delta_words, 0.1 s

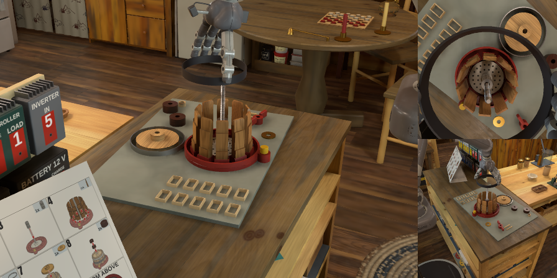R 19 508 1413, -18 98 -4, -31 -2 95, 152, tips 0 -99 173, 30 90 178, 0 95 175, -30 91 177. Base. Camera 806, 0 46 89, 100 -1 0

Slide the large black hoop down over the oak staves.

R right 23 down 34 away 12 tipright 1t500542512i500481506m500475508r500479507 B500500500
